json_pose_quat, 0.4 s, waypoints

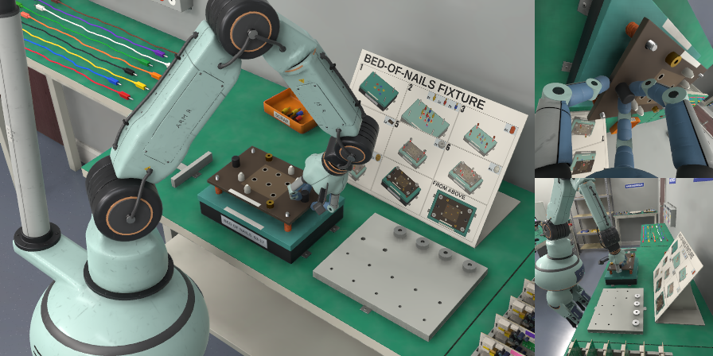R 362 -96 912, 2 53 -85, -1 85 53, 21, tips 0 -28 145, 13 9 144, -10 7 146. Base. Camera -673 -949 2081, 56 52 -64, 65 -76 -5
{"arm": {"position": [0.362, -0.096, 0.912], "rotation": [0.013, -0.001, 0.962, 0.273], "gripper": 0.021, "thumb": [0.000, -0.028, 0.145], "index": [0.013, 0.009, 0.144], "middle": [-0.010, 0.007, 0.146]}, "base": [0.000, 0.000, 0.000]}

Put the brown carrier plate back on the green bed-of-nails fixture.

{"arm": {"position": [0.362, -0.096, 0.905], "rotation": [0.015, -0.001, 0.961, 0.278], "gripper": 0.020, "thumb": [-0.001, -0.001, 0.134], "index": [-0.020, -0.011, 0.115], "middle": [0.025, -0.018, 0.107]}}
